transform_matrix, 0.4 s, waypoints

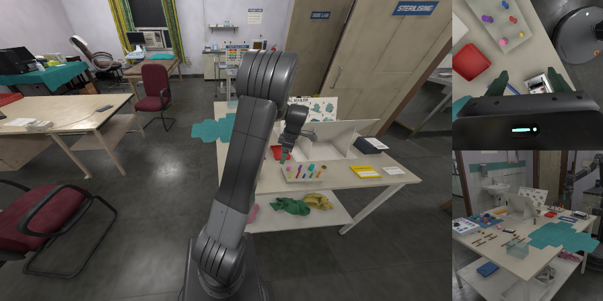R 450 -331 169, 0 1 -100, -88 48 0, 79. Base. Head -4 40. Camera -84 -7 674, 76 -5 -64, -7 -100 0
matrix: -0.479 -0.878 0.002 0.450 -0.878 0.479 0.006 -0.331 -0.006 0.001 -1.000 0.169; gripper: 0.079
base: 0.000 0.000 0.000
head: -0.070 0.700

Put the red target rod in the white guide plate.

matrix: -0.625 -0.780 0.000 0.428 -0.780 0.625 0.005 -0.419 -0.004 0.003 -1.000 0.157
head: -0.068 0.699
